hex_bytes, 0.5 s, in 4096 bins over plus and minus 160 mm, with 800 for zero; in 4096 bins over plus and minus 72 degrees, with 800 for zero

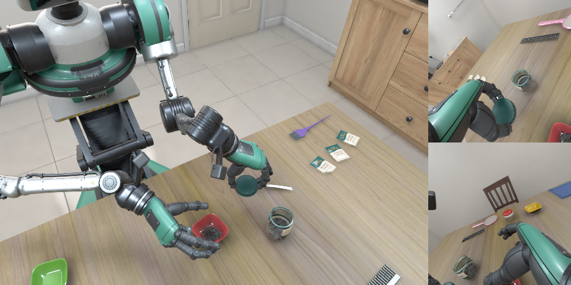R -16 613 339, 88 44 19, 20 0 -98, 88, tips 15 -5 125, 24 98 126, 6 98 125, -10 40 66, -22 39 60. L 82 622 462, -2 100 3, -99 -1 -10, 48, tips 15 -12 125, 24 -76 125, 7 -76 125, -10 -42 56, -22 -42 51. Camera 737, 0 72 70, 100 0 0

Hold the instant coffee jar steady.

884789BEC800800800165800800800800800800800800800800800800800800800A705C97F97FB805618A65800800800800800800800800800800800800800800800
